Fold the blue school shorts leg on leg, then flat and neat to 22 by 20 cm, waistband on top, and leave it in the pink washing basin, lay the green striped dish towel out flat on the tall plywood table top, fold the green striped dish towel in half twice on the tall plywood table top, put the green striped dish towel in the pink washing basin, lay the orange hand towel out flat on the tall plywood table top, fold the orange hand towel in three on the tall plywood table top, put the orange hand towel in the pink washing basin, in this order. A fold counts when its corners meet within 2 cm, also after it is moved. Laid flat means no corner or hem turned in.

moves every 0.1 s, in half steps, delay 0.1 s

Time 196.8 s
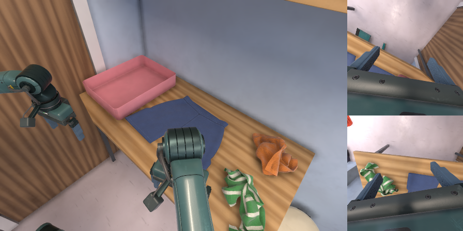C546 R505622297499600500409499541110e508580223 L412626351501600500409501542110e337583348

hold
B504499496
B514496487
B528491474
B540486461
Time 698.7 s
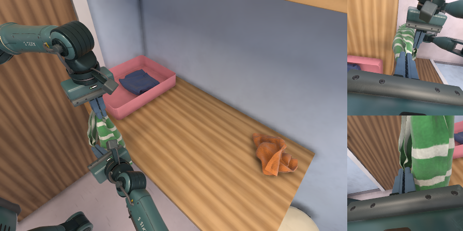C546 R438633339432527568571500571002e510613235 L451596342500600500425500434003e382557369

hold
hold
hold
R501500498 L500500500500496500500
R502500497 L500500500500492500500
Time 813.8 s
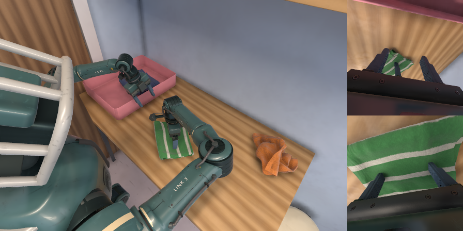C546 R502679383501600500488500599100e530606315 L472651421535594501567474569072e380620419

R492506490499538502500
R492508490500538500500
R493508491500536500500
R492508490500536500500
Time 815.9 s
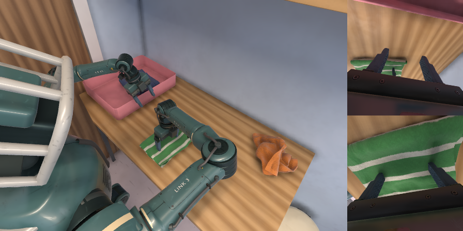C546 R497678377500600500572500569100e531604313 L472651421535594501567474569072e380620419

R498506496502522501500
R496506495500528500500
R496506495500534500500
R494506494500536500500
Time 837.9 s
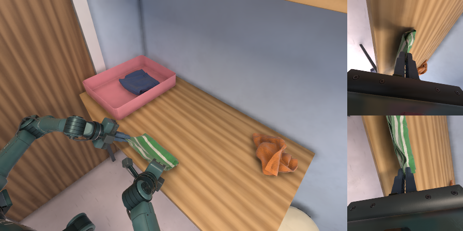C546 R489659337517566573551430551005e503619226 L456657368567569528550431552004e356651378

R500464500e500464500 L500464500e500464500
R500454500e500458500 L500454500e500458500
R500446500e498454499 L500448500e503454499
R500450500e498456499 L500452500e502456501
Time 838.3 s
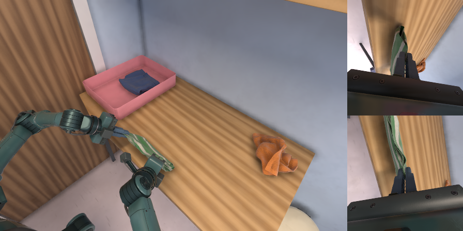C546 R489649337517566573551430551005e503610226 L456648368566569528550431552004e356642378

R500458500e500460500 L500458500e500460500
R500460500e500460500 L500460500e500460500
R500462500e500460500 L500460500e500460500
R500462500e500462500 L500462500e498462499
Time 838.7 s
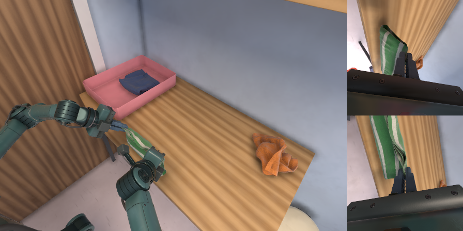C546 R489640337517566573551430551005e503602226 L456638368566569528550431552004e356633378

R500464500e500462500 L499464502e498462499
R500464500e500462500 L499464502e498462499
R500464500e500462500 L500464500e500462500
R500462500e500462500 L500462500e500462500
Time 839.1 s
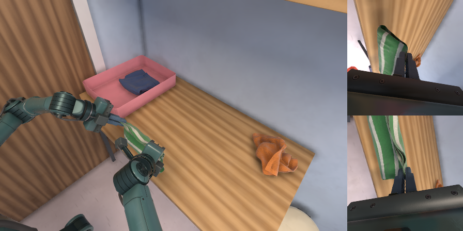C546 R489633337517566573551430551005e503594226 L456631368566569528550431552004e356625378

R500462500e500462500 L500462500e500464500
R500460500e500462500 L500460500e500462500
R500462500e500462500 L500462500e500462500
R500464500e500462500 L500464500e500462500
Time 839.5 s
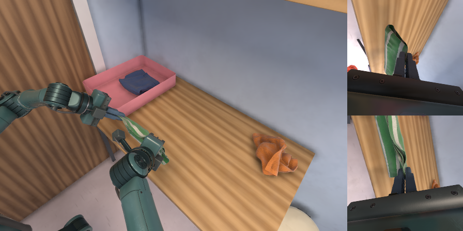C546 R489624337517566573551430551005e503585226 L456622368566569528550431552004e356617378

R500464500e500462500 L500464500e500464500
R500462500e500462500 L500462500e500462500
R500460500e500462500 L500462500e500462500
R500462500e500462500 L500462500e500462500
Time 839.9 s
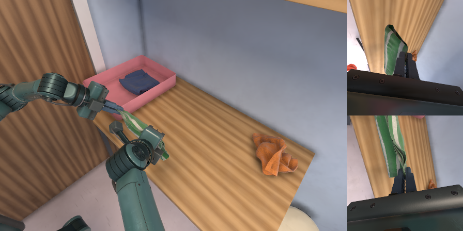C546 R489616337517566573551430551005e503577226 L456615368566569528550431552004e356609378

R500462500e500462500 L500462500e500462500
R498464499e500462500 L500462500e500462500
R498468499e502464501 L500468500e497464501
R500478500e502470501 L500478500e496470500
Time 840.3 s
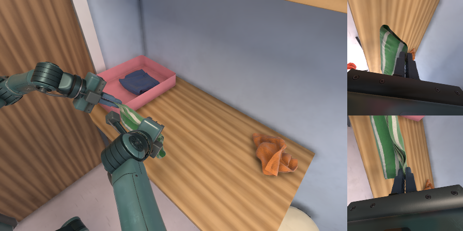C546 R489609337518566573551430551005e503569226 L456607368566569528550431552004e356601378

Re502484501
hold
hold
hold
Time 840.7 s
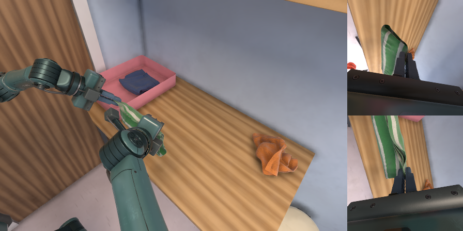C546 R489608337517566573551430551005e503568226 L456606368566569528550431552004e356599378

R500496500
hold
hold
hold
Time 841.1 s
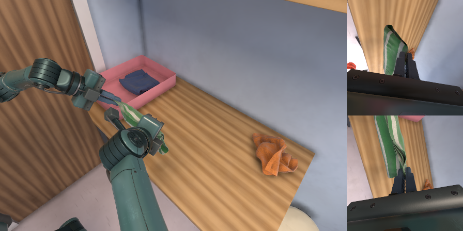C546 R489608337517566573551430551005e503567226 L456606368566569528550431552004e356599378

hold
hold
hold
hold
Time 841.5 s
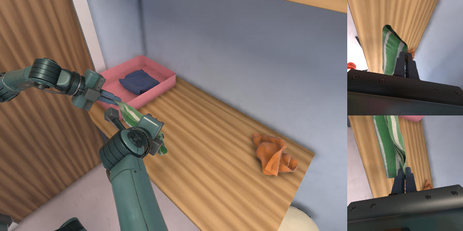C546 R489608337517566573551430551005e503567226 L456606368566569528550431552004e356599378

hold
hold
R499500506497500501500 L500500507
R498500515496504502500 L501500517501502503500
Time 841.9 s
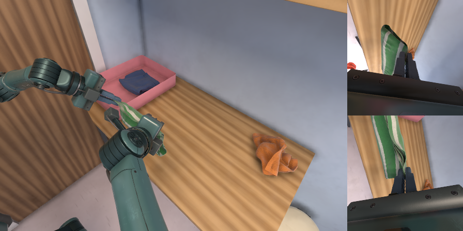C546 R489608338517566573551431551005e503567226 L456606369566569528550431552004e356599378

R496502526495506504500 L502502532499504506500
R497502533495508504500 L504502540498504508500
R494502541493510503500 L505502550499504509500
R493504547491512504500 L506504557499506509500
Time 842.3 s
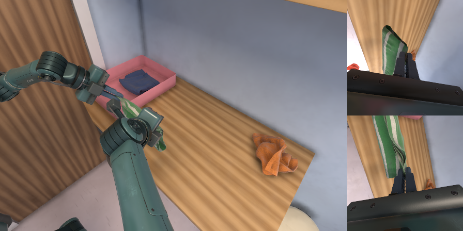C546 R488608344520570569555434551005e501566235 L457606377563573525555434551004e356599378

R494504550490514505500 L505504561498506511500
R495504551492514505500 L507504562498506511500
R495502548492514505500 L506504560500506512500
R494502550492514505500 L506504560500506512500
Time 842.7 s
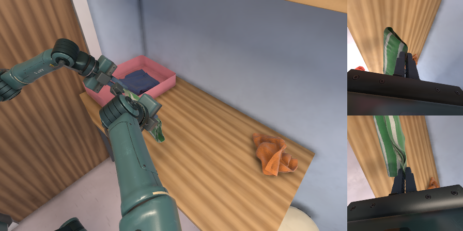C546 R487609355523575562563440549005e496564249 L458607390559578522563439549004e358598378

R492502551492514505500 L506504560501506510500
R494504550491512507500 L506504560499506509500
R494502550490512505500 L506504560498506511500
R495502548491512504500 L507504558500506512500
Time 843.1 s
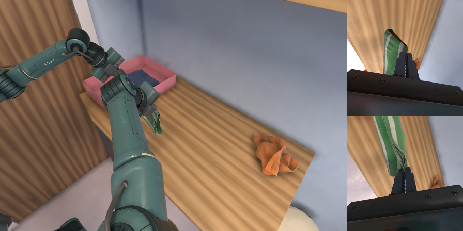C546 R486610366526580554570446547005e489565263 L460608402554582518570445546004e364595377

R493502543493512503500 L506502552501506510500
R495504536495510504500 L504502544500504507500
R495502527496508502500 L503500534499504506500
R498500520496506502500 L502502524500502504500
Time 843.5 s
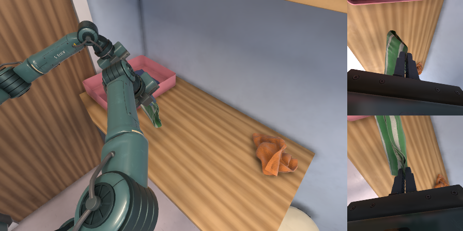C546 R484610374527583549574450544005e481567272 L461609412549586515574449543004e371592375

R499500509
R501500503 L500500504502500501500
hold
hold
hold
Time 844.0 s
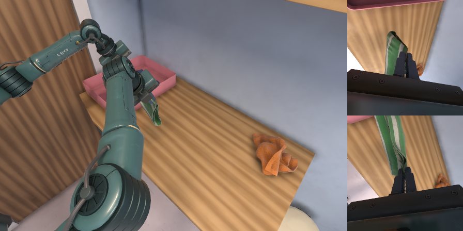C546 R484610375527583548575450543005e480567274 L461609413549586516575450543004e372591375

hold
hold
R502498501 L502500501
hold
R500500500
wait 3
B504500502
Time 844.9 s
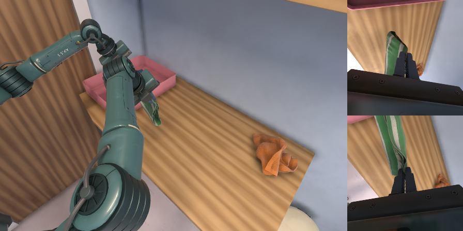C546 R484610375527583548575450543005e480567274 L461609414549586516575450543004e372591375

B513500509
B527501518
B540502527
B551503534
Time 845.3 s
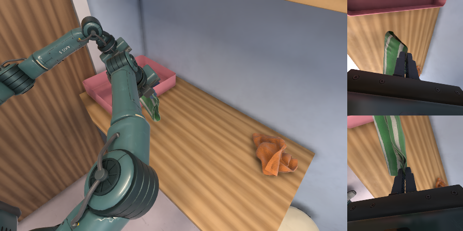C546 R485610387525583549573450547005e485567286 L460608424548586518573450546004e373591382

L501502503 B558504540
B563505543
B563505543
B560504541
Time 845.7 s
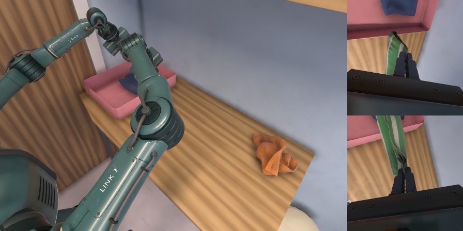C546 R484610419519584552567451555005e496567319 L455609453545586524567450555004e374591400

B553503537
B543502530
B531502521
B518501512
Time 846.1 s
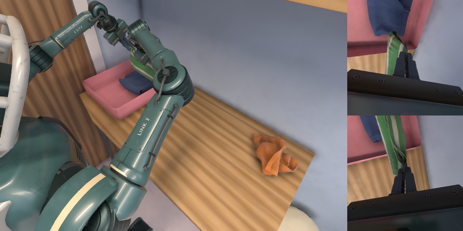C546 R481611442514584553562451561005e502567344 L449609474543586527562450561004e373591413

hold
B500500501
hold
B502500502
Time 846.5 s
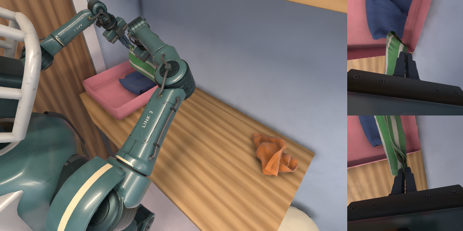C546 R480610444514583553561450562005e502567346 L448608475543586528561450561004e372591414

B505500503
B506500504
B507500504
B507500505
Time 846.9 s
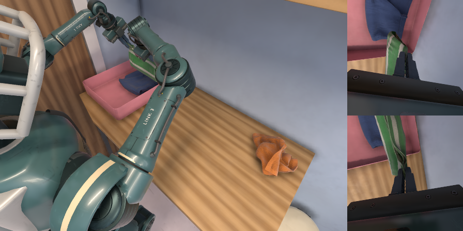C546 R480610447513583553561450562005e503567348 L447609477542586528561450562004e372591415

B508500505
B509501506
B509501506
B510500507
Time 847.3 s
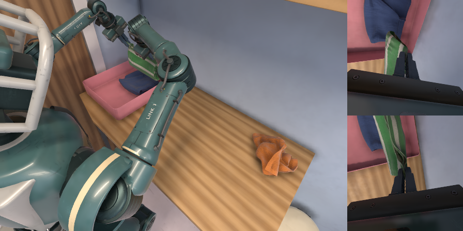C546 R479610451512583554560450563005e504567353 L445609481542586529560450563004e372591418

B510500507
B511500507
B510501507
B511501508
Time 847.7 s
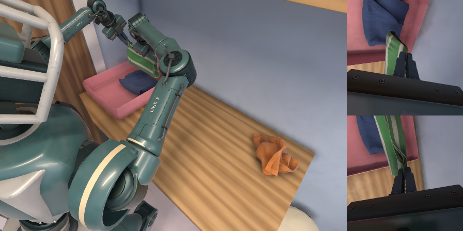C546 R478610456511583554558451564005e504567359 L444609486541586530558450564004e371591421

B511500508
B511500508
B511500507
B511501507
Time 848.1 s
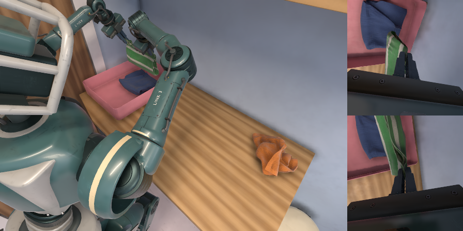C546 R476610462510583554557450566005e505567365 L442609490541586531557450565004e370591424

B510500507
B509500507
B509500506
B509501506
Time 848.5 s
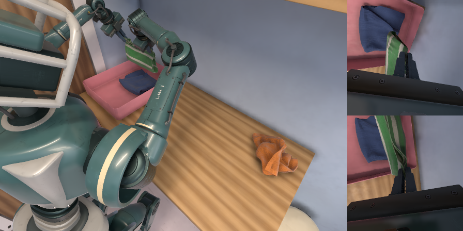C546 R475610466509583554555450567005e506567371 L440609494540586532555450566004e370591427

B508501505
B507500505
B506500504
B505500504
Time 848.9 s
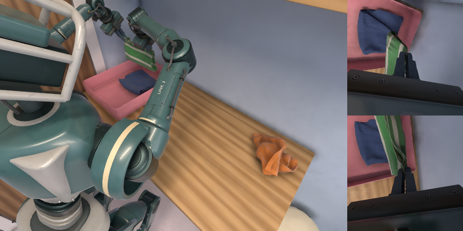C546 R474610470508583554554450568005e506567375 L438609498540586532555450567004e369591429

B504500503
B503500502
B502500501
hold
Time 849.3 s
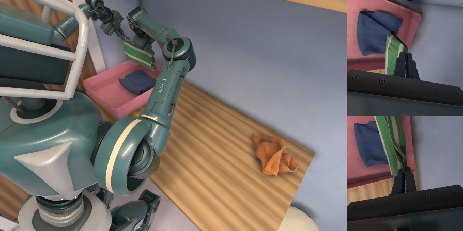C546 R473610472508583555554451568005e506567377 L437609499539586533554450567004e369591430

B501500501
hold
B502500501
B503500502
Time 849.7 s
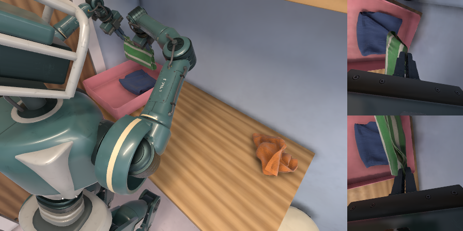C546 R473610472508583555554450568005e506567377 L437609499539586533554450568004e369591430

B504500503
B505500503
B505500503
B505500503
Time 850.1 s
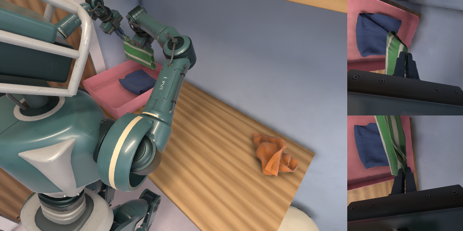C546 R472610475507583555553450569005e506567380 L436609501539586533553450568004e369591432

B505501504
B505501504
B504500503
B504500502
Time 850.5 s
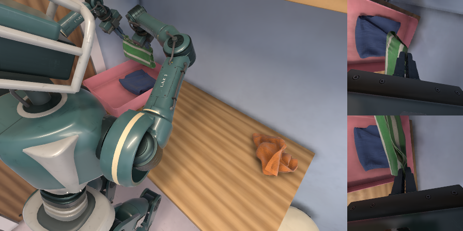C546 R471610477507584555553451569005e506567383 L435609504539586533553450569004e368591433

hold
B502500501
hold
hold
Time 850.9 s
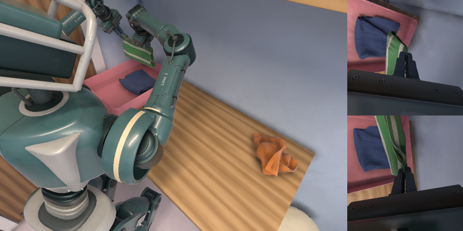C546 R471610478506583555552450569005e506567384 L435609504538586534552450569004e368591434

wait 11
L500500500
hold
hold
hold
hold
hold
R502504501 L500504500502498501500
R502508504 L500508500502496504500
R502512504 L502512501502496504500
R503512502498498499500 L502512501502496504500
